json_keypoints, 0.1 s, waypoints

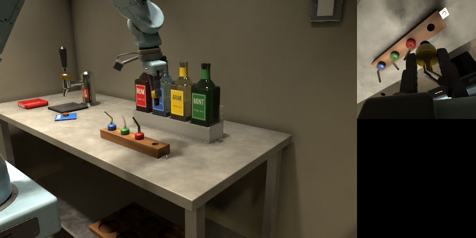R 547 -4 183, 8 -4 -100, -44 -90 1, 27. Base. Camera -39 -625 343, 71 64 -28, 67 -75 -1
{"arm": {"points": [538.0, 1.3, 302.5, 557.7, 17.1, 182.9, 537.0, -24.9, 183.1]}, "base": [0.0, 0.0, 0.000]}

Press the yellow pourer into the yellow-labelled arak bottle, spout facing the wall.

{"arm": {"points": [563.6, 11.2, 355.0, 576.8, 27.5, 235.4, 571.4, -9.3, 235.6]}, "base": [0.0, -0.5, 0.000]}
